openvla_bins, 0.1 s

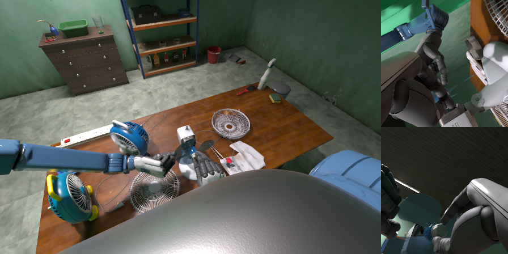R 29 155 765, -38 -71 59, 16 -68 -71, 16, tips 22 41 176, 22 94 178, 9 62 100, -14 58 88, -30 55 79. L -81 140 795, 67 -44 60, -72 -58 38, 0, tips 13 -67 168, 28 -62 175, 9 -65 86, -14 -61 77, -32 -60 70. Camera 915, 0 -64 -77

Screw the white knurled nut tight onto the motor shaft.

128 128 128 128 128 128 30 128 128 128 128 128 128 128 126 129 128 128 128 128 129 128 128 128 128 128 128 128 0 127 129 127 128 128 128 128 128 130 129 129 129 128 128 130
